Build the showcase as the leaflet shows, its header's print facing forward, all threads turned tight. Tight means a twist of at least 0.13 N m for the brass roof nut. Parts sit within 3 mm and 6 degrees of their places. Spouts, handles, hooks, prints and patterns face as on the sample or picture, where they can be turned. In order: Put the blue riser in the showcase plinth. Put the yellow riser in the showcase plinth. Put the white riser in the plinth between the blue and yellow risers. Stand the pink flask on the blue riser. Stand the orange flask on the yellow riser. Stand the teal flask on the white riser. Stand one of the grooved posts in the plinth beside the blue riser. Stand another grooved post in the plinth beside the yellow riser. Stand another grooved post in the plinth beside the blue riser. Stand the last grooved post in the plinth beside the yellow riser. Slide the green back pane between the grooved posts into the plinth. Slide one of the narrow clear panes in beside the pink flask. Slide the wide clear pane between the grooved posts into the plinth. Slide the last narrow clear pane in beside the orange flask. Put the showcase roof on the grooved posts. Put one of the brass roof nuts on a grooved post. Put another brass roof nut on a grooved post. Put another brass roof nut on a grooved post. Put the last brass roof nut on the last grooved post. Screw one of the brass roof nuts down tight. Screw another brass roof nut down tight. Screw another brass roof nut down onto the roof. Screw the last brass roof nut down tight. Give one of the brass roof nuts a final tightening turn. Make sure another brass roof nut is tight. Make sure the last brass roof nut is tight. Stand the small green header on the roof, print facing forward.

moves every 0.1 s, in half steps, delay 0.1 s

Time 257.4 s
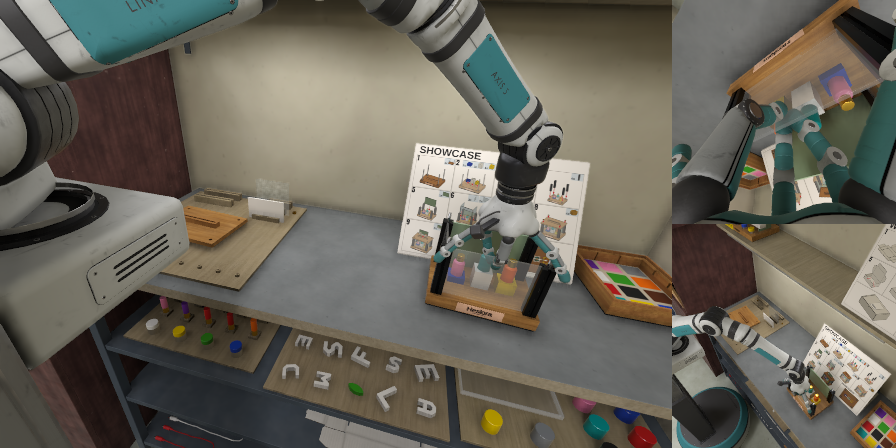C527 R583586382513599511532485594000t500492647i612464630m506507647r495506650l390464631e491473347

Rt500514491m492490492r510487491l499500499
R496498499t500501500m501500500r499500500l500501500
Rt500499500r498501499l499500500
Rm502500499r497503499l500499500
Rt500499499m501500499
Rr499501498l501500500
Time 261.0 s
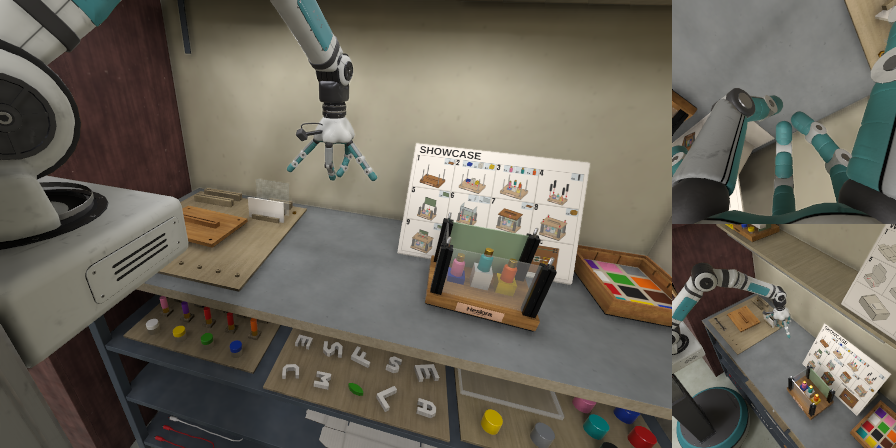C527 R496568456505600504528495596016t500484646i613464629m509513647r490513647l387463629e450453376

R399492575498498503500
R399490575498498503500
R399490575
R398490574499498504500
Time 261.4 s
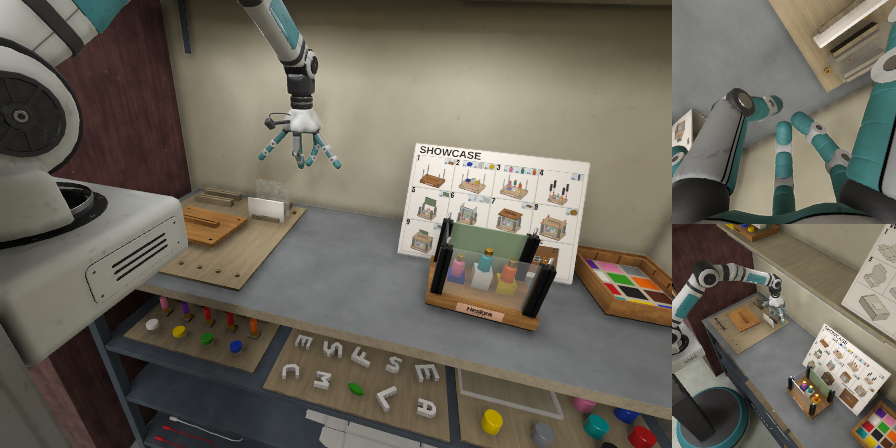C527 R474566473503600501527498596016t500484646i613464629m509513647r490513647l387463629e442457385

R399492573
R408494570499498504500
R421498559
R449508537
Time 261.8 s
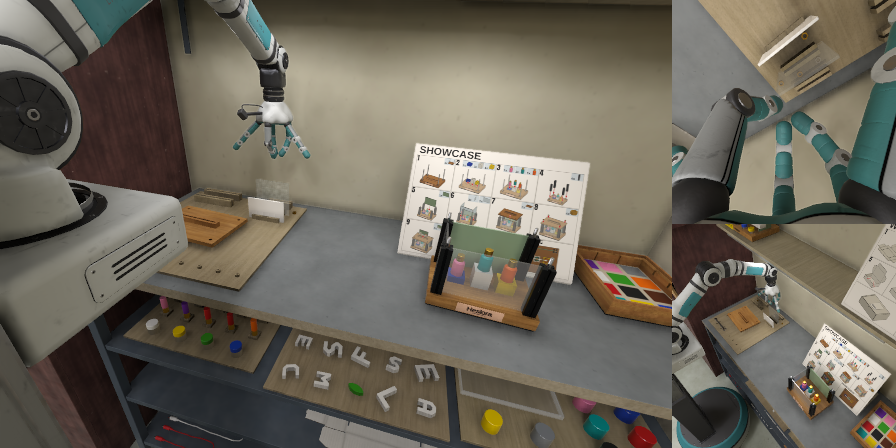C527 R455565487501600500526499597016t500484646i613464629m509513647r490513647l387463629e433465394

R477516515
R496512502
hold
R502498497500500500500
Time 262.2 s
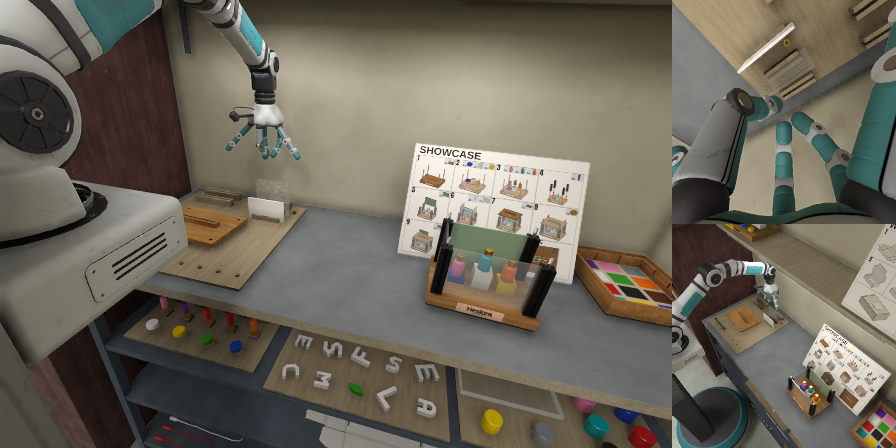C527 R447568492500600500526500597016t500484646i613464629m509513647r490513647l387463629e430470397

hold
hold
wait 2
R505498496
R506498495
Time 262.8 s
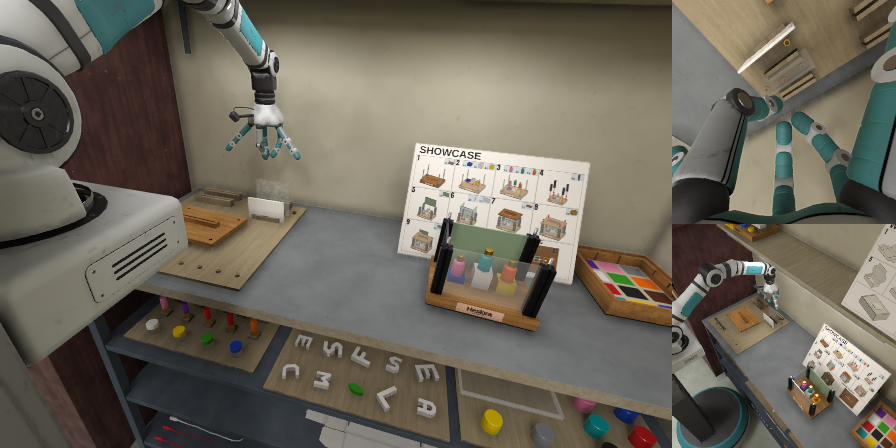C527 R447568492500600500526500597016t500484646i613464629m509513647r490513647l387463629e430470397

R505498496
hold
hold
R502500497m500501500
R504512498t500499501m501501500
